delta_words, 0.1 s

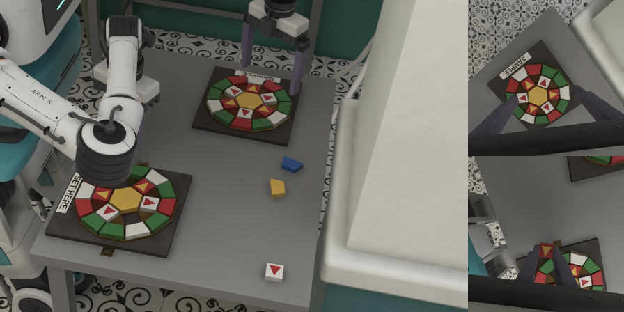R -140 985 1102, 1 100 1, 83 0 -56, 30. L 155 948 1304, 0 100 0, 76 0 -65, 128. Base. Camera 1896, 5 68 73, 100 -8 0

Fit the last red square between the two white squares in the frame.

R right 8 down 1 near 62 ccw 19 close 10 L right 0 B500500500
